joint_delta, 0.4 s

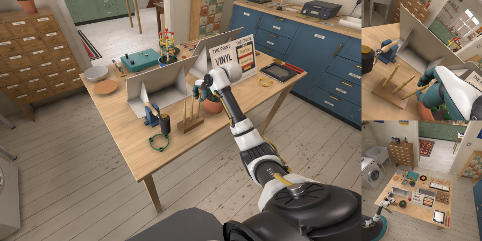R joints 28 33 95 38 -81 -5, 560 -398 168, 6 1 -100, 99 15 6, 9, tips 16 38 122, 23 62 124, 6 62 123, -10 40 65, -22 39 59. Torso joints 371. Base. Head -27 47. Camera 74 -41 671, 59 -31 -74, -45 -89 1

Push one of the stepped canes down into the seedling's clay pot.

R483491484491529488514t499490503i501504502m500504502r500500501l500500501 B500500500
